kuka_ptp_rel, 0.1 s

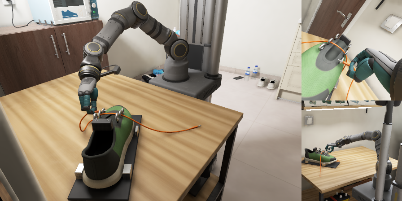R joints 36 46 49 83 25 21 -61, 648 98 891, 23 32 -92, 79 49 37, 0, tips 14 35 89, 16 41 91, 5 38 52. Torso joints 424. Base. Camera 893 537 1193, -66 -57 -48, -64 77 -4

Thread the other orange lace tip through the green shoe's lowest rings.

PTP_REL {A1 0.24, A2 -0.22, A3 0.30, A4 0.64, A5 0.14, A6 -0.39, A7 -0.09}
